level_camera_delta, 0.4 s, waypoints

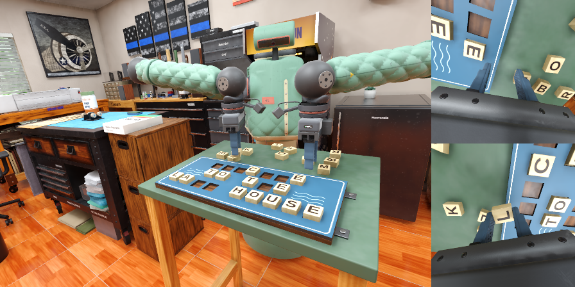R 44 235 666, 0 100 1, -28 1 -96, 35. L 231 243 541, -1 100 -1, 52 1 85, 46. Base. Camera 297, -3 30 95, 100 10 0

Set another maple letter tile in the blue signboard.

R504507435500537500489 L550508528501497500500 B500500500
